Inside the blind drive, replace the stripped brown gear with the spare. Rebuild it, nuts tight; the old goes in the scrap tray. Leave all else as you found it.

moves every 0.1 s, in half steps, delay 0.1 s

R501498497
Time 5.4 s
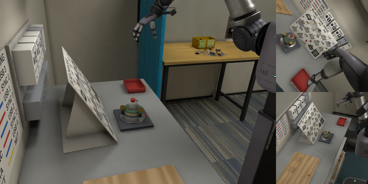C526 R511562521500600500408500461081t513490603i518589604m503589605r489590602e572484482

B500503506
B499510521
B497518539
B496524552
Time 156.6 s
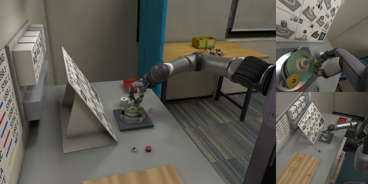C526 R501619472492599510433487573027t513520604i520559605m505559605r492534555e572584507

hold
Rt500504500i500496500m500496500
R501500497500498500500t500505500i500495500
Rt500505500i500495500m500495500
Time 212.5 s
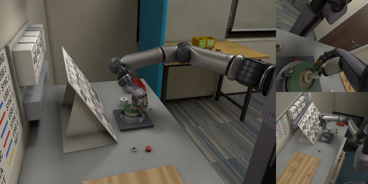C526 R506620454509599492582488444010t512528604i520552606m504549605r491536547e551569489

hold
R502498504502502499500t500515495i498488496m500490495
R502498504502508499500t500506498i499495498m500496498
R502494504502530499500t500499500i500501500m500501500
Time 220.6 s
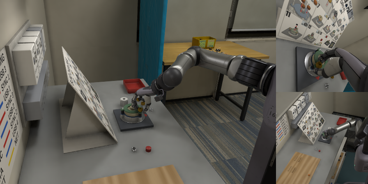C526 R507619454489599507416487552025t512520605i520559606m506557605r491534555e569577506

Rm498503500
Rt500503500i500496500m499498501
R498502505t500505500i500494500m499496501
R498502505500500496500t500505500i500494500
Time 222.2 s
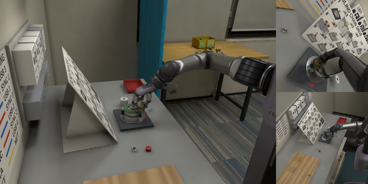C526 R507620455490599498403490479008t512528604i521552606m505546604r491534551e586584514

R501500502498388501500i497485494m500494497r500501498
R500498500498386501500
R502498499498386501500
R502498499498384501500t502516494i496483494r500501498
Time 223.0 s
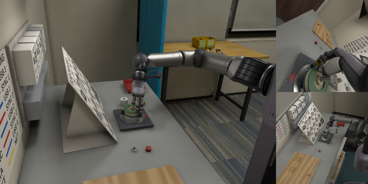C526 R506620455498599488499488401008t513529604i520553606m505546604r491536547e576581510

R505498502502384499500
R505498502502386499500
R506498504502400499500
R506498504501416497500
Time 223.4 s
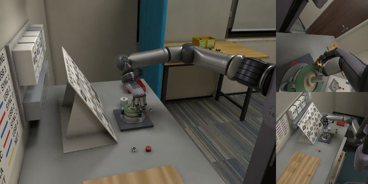C526 R506620454506599489561488422008t513529604i520553606m505546604r491536547e559572497

R505498506503446496500
R506498508504472498500
R506498508504490498500
hold
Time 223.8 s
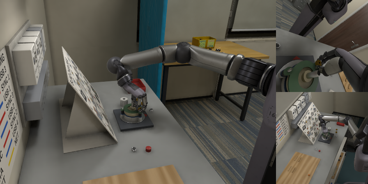C526 R506620454509599491582488444008t512529604i520553606m505546604r491536547e551569488

hold
Rt503513496i498486495m500495498
R506498508504506498500t501505498i499494498m500498499
R507494510504530498500t500499500i500501500m500501500
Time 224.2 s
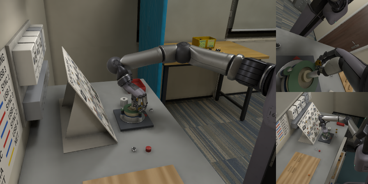C526 R506620454509599492582488444008t512529604i521553606m505547605r491536547e551569488

R507490510502558499500t500498500i499502500m500502500
R507486510502588499500t500497500i499503500m500502500
R508484507502608499500t501496500i499504500m500502499
R509486504501620497500t501491500i500506499m500507498r500499503
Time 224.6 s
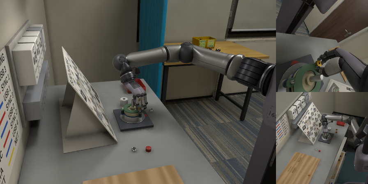C526 R506619455505599490557489419016t511527604i520556606m505553606r491536547e556571495

R507490501499624498500t501494501i500504499m501507498r500498505
R506494499499626498500i500501499m501506499r500498505e609558564
R505496497497626499500m500502501r500499505
R505496497498626501500i500498500
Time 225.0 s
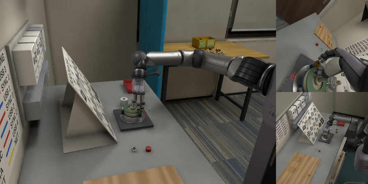C526 R507618456498599489487489401028t512520605i520560605m506560605r491533552e574581509

R505496497498624501500
R503496496498622501500m500499500e556502518
R502496495498620501500r500500501
R501496493499622503500
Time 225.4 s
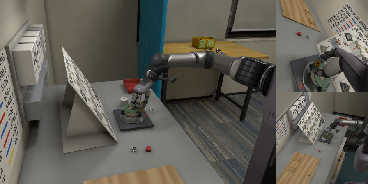C526 R507617456492599494424489436027t512520605i520559605m505559605r491533555e588584514

R499498494499624503500
R497502495499626503500
R496506497499626503500
R498508496501616502500
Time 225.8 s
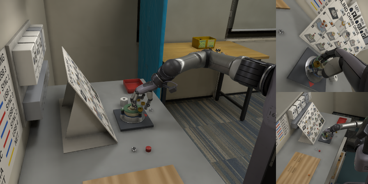C526 R507618455489599501401489502027t512520605i520559605m505559605r491533555e585582514

R499510498501600502500
R499508498503568501500
R500506504
R499504507502514499500
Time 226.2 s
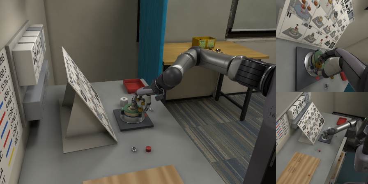C526 R507619454489599506416488552026t512520605i520559605m506557605r491533555e569577506

hold
Rm499504501
Rt500504500i500496500m499499501
Rt500506500i500495500m499497501
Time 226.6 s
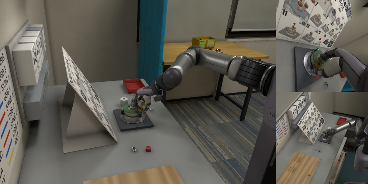C526 R507619454489599508417487555025t512520605i520559605m506555605r491533555e568577505

R498504505498498496500t500506500i500494500m500496501
Rt500505500i500494500m500495500
R501502502499496498500t500501500i500494500m500495500
Ri500494500m500494500
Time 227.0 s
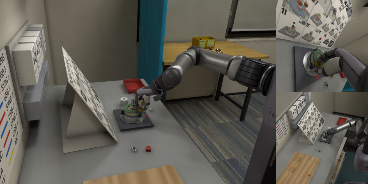C526 R507619455490599507417488554015t512524605i520552606m505550605r491533555e568577506

R500500500499494498500t500500499i500499500m500495500
R502500499501480497500t501508498i499497499m500499499
R502500499500460500500t501516496i498494498m500496497r500501498
R502500499500432500500t502520494i498492497m500495496r500500497
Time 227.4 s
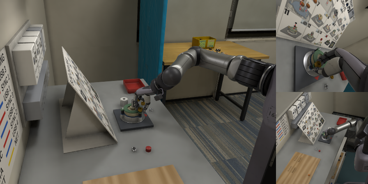C526 R507620455490599506413489548012t513524605i520550606m505547606r491533555e570577507

R503500501500410500500t501517495i499491497m500494497
R501500502500394500500t501517495i499490496m499493497r500500498
R503500501500388500500t501517495i498489496r500500498
R503500501500386500500t501518494i497487495m499492496r500500498
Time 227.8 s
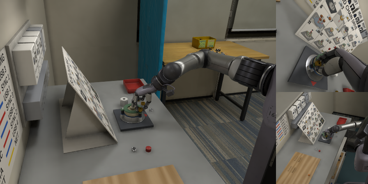C526 R507620455489599500401489497009t513527604i521551606m505546605r491534552e582582513

R501500502500386500500t502519493i497485494m500493496r500500498
R500498500498388501500i497483493r500500498
R500498500498388501500r500501498
R500498500498388501500r500501498
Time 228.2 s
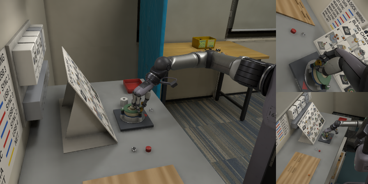C526 R507620456491599494424489436007t512529604i522552606m505545604r491534550e589583515

R502498499498386501500
R502498499497384499500
R503498501499384498500t504517493i495482493r500501499
R503498501499384498500
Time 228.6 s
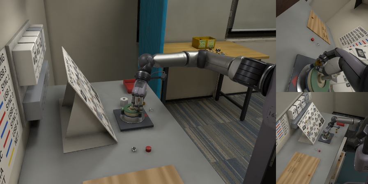C526 R506620455497599489480488403007t511530604i522552606m505546604r491535548e580582512

R504498500500384500500
R505498502501386497500
R505498502502388499500
R504498504501400497500
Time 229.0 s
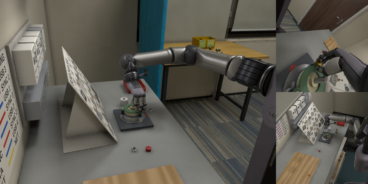C526 R506620455504599489546488412007t511530604i522552606m505546605r491536547e563575502

R504496504502416499500
R505496506503444496500t506516494m499491496r500501499
R506494508
R506492508504490498500
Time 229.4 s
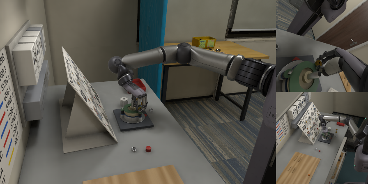C526 R506620454509599491580488441007t511529604i522551606m504546605r491536547e552570490

R505490509
Rt507517494i495482493
hold
Ri495481492m501494497
